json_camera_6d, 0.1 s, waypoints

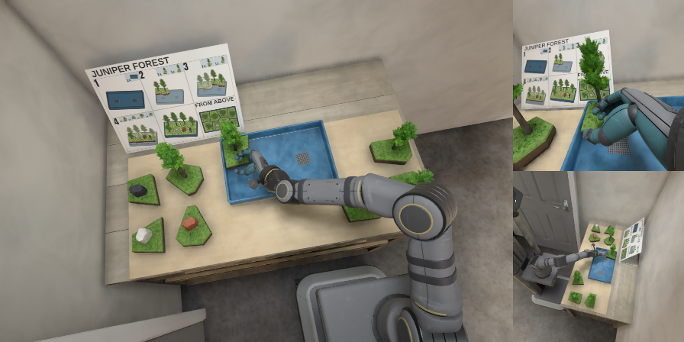R -55 -20 937, -76 16 63, 7 -94 33, 28, tips 13 19 105, 18 60 105, 3 60 105. Base. Camera 961, -7 -36 -93
{"arm": {"position": [-0.055, -0.020, 0.937], "rotation": [-0.648, -0.299, -0.701, 0.073, -0.940, 0.333], "gripper": 0.028, "thumb": [0.013, 0.019, 0.105], "index": [0.018, 0.060, 0.105], "middle": [0.003, 0.060, 0.105]}, "base": [0.000, 0.000, 0.000]}

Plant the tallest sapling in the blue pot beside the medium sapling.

{"arm": {"position": [-0.173, -0.006, 0.921], "rotation": [-0.636, -0.284, -0.718, 0.052, -0.944, 0.327], "gripper": 0.029, "thumb": [0.013, 0.018, 0.105], "index": [0.018, 0.060, 0.105], "middle": [0.003, 0.060, 0.105]}, "base": [0.000, 0.000, 0.000]}
